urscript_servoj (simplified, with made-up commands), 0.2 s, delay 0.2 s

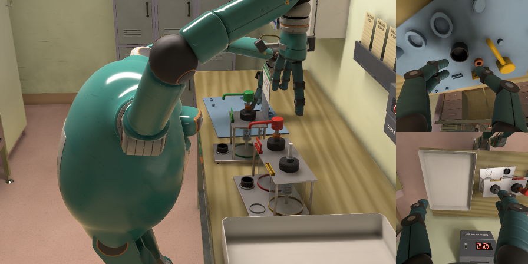R joints 4 139 33 86 139 -107 -67, 342 -351 450, 0 0 -100, 0 100 0, 126, tips 0 -75 146, 12 74 147, -12 74 147. L joints 85 69 -84 54 -84 96 -114, 489 518 70, -30 14 -94, -45 -89 1, 48, tips 0 33 146, 12 -32 147, -12 -32 147. Torso joints 471. Base. Camera 1 -1374 868, 12 89 -43, 99 -13 0
right: servoj([0.0689, 2.4220, 0.5736, 1.4990, 2.4304, -1.8740, -1.1664])
right: rq_move(0)
right: set_thumb([0.000, -0.075, 0.146])
right: set_index([0.012, 0.074, 0.147])
right: set_middle([-0.012, 0.074, 0.147])
left: servoj([1.4791, 1.2054, -1.4704, 0.9498, -1.4707, 1.6668, -1.9928])
left: rq_move(157)
left: set_thumb([0.000, 0.033, 0.146])
left: set_index([0.012, -0.032, 0.147])
left: set_middle([-0.012, -0.032, 0.147])
set_torso([0.471])
set_base([0.000, 0.000, 0.0000])

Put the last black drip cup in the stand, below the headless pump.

right: servoj([0.0672, 2.4224, 0.5734, 1.4985, 2.4309, -1.8734, -1.1672])
left: servoj([1.4770, 1.1929, -1.4718, 0.9317, -1.4741, 1.6611, -1.9948])
left: set_index([0.012, -0.033, 0.147])
set_base([0.000, 0.000, -0.0002])
